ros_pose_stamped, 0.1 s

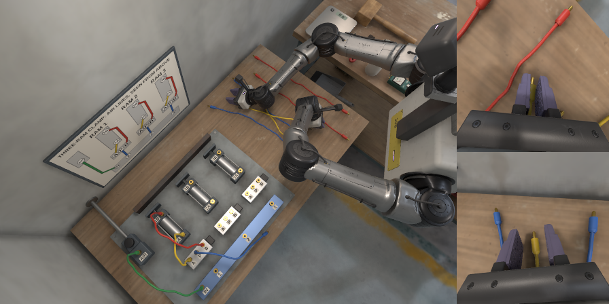R 694 -156 39, 80 -16 -57, -19 -98 0, 36. L 291 -118 37, -53 -6 -85, -10 99 0, 12. Base. Camera 561 458 1170, 7 -30 -95, -97 -24 0
right_pose: {position: {x: 0.6945, y: -0.1560, z: 0.0388}, orientation: {x: 0.883, y: -0.086, z: 0.459, w: 0.044}}
right_gripper: {position: 0.0356}
left_pose: {position: {x: 0.2909, y: -0.1179, z: 0.0372}, orientation: {x: 0.049, y: -0.959, z: 0.017, w: 0.278}}
left_gripper: {position: 0.0116}
base: {forward: 0.0000, left: 0.0000, turn_left: 0.000}

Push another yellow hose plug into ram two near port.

right_pose: {position: {x: 0.6940, y: -0.1565, z: 0.0259}, orientation: {x: 0.883, y: -0.086, z: 0.460, w: 0.043}}
right_gripper: {position: 0.0186}
left_pose: {position: {x: 0.2909, y: -0.1178, z: 0.0373}, orientation: {x: 0.049, y: -0.959, z: 0.017, w: 0.277}}
left_gripper: {position: 0.0003}
base: {forward: 0.0000, left: -0.0001, turn_left: 0.000}
